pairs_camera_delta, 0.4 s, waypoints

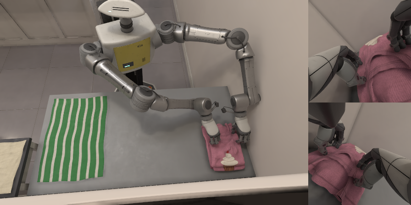R 352 206 1014, 18 59 78, 31 72 -62, 38, tips 14 24 133, 25 78 135, 6 79 135, -11 78 132. L 495 206 1017, 4 64 77, -29 -73 62, 40, tips 14 -22 134, 25 -78 135, 6 -79 135, -11 -80 131. Base. Camera 1844, 3 -45 -89

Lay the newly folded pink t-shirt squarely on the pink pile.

R: position x=+1 y=+0 z=+1 rotation rx=-0.1 ry=-0.1 rz=+0.0 grip=-10 thumb thumb_x=+0 thumb_y=+5 thumb_z=-1 index index_x=+0 index_y=-5 index_z=+0 middle middle_x=+0 middle_y=-3 middle_z=-1 ring ring_x=+0 ring_y=-7 ring_z=+0 | L: position x=+4 y=-1 z=+4 rotation rx=+0.1 ry=-0.1 rz=-0.2 thumb thumb_x=+0 thumb_y=-1 thumb_z=+0 middle middle_x=+0 middle_y=+0 middle_z=+0 ring ring_x=+0 ring_y=+0 ring_z=+0 | base forward=+0 left=+0 turn_left=+0.0
